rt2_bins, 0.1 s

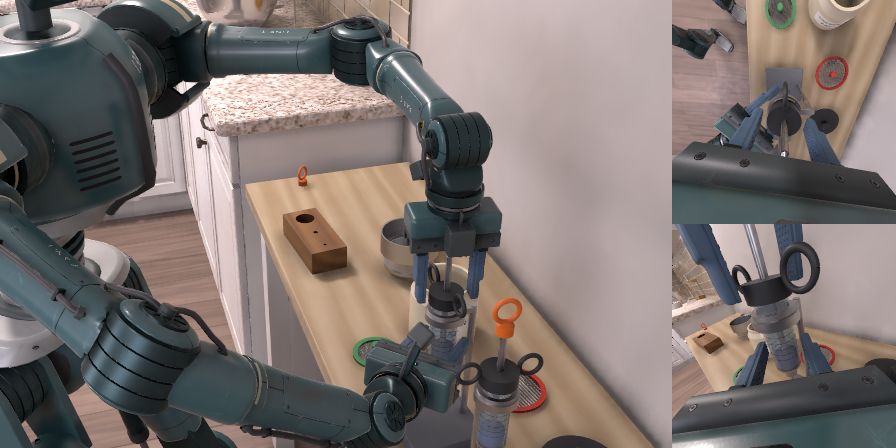R 543 51 164, 18 97 -13, 98 -18 1, 46. L 544 53 247, 0 0 -100, 89 46 0, 58. Base. Camera 687 -806 847, -28 82 -51, 95 32 0

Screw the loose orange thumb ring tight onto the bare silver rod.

0 126 118 128 128 128 128 148 128 128 141 128 128 128 121 128 128 128
